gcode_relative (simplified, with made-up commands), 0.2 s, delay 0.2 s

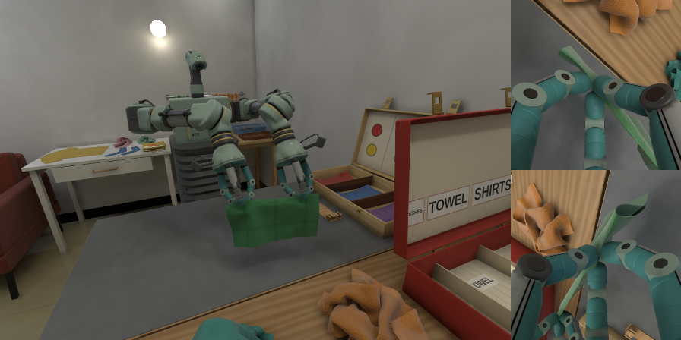R 737 -21 205, 52 11 -85, -83 32 -46, 6, tips 0 -6 145, 10 7 147, -11 8 148. L 773 138 207, 51 9 -86, 83 -30 46, 5, tips 0 6 145, 10 -8 147, -10 -7 147. Base. Camera 1252 -171 484, -88 33 -34, 36 93 -3

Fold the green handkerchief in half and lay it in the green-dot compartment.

T1 G91 G1 X0.9 Y1.9 Z-0.6 A-0.2 B0.0 C0.0 S0.0
T2 G91 G1 X0.9 Y1.9 Z-1.0 A-0.2 B0.0 C0.0 S1.1
M100 (base) 5.9 45.3 1.8
